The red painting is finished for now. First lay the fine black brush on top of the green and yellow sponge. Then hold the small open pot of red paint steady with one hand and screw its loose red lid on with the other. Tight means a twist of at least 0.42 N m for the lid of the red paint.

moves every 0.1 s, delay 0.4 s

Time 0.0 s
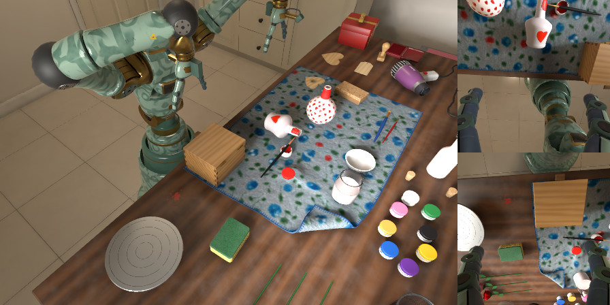C548 R477606386500600500561500579083t500451596i500549597e417580376 L531605445500600500439500421083t500550596i500451597e522579505

R499499501 L499499501
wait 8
R500500501500499500500t500501500i500499500 L499500501t500499500i500501500
R504503502500496499500t500508499i500489497 L499503500497502498500t500490500i500512500
R510507503500491498500t500512496i500488496 L499506500492504496500t500488500i500512500
R519514506500484498500t500511493i500489492 L499512500487506494500t500489500i500511500
R527519508500478497500t500509491i500489489 L499517500482509492500t500492500i500503500e511523524
R532522509500474496500t500513491i500489491 L500520499479511490500i500504500
R534524509500472496500t500511494i500490495 L500521499477511490500t500499500i500504500
R533525509500472496500t500508497i500496498e530509499 L499521499476511489500t500502500
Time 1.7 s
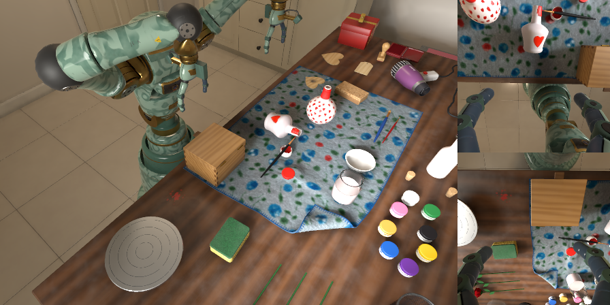C548 R481609386502600500553499585066t500461594i500537594e419581376 L531607444504600492436496424067t500539597i500462597e522580507

R533524509501472496500t500506499i500495500e530510501 L499522499477512489500t500500499
R534524510501472496500i500496500e532514501 L499522498477512489500t500498500i500505500
R534525509500472496500e533516502 L499522498477512490500t500488499i500519497
R533524509500471495500e531517503 L499522498477512489500t500496500i500506500
R533524509500471495500e532519505 L499523498477511489500t500502500i500494500
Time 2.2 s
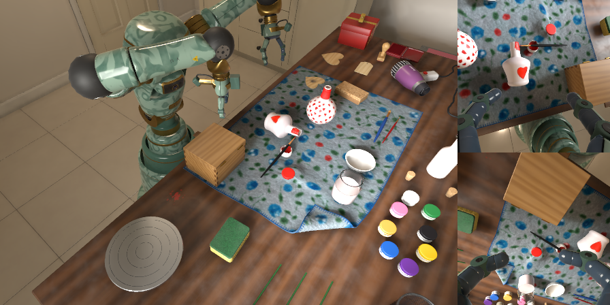C548 R501623392508600504501496600036t500477584i500524585e436586374 L532619443517584448418482445057t500535597i500467597e526598526

R534524508501472496500e533521508 L499522497476511489500
R533525508501473496500e533522510 L499522497476512489500
R530527508500475496500e530522511 L500522497477512489500
R526529507500479497500 L499522497477512490500
R521534505500486498500 L500521496478511490500
